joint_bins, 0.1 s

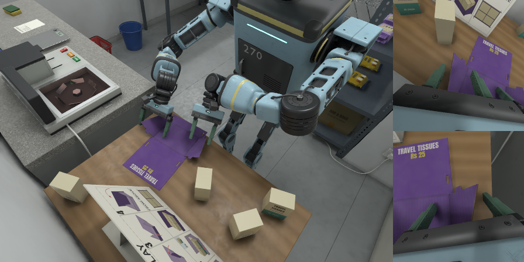R joints 61 34 -53 102 -146 77 35, 566 -166 900, 53 13 -84, 29 -96 4, 110. L joints 105 9 -107 106 -134 98 128, 492 40 962, 64 27 -71, 44 -90 5, 60. Torso joints 479. Base. Camera 863 370 1644, -45 -42 -79, -72 70 3

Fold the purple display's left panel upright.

128 128 128 128 128 128 128 255 128 127 124 128 126 130 136 140 128 128 128 128
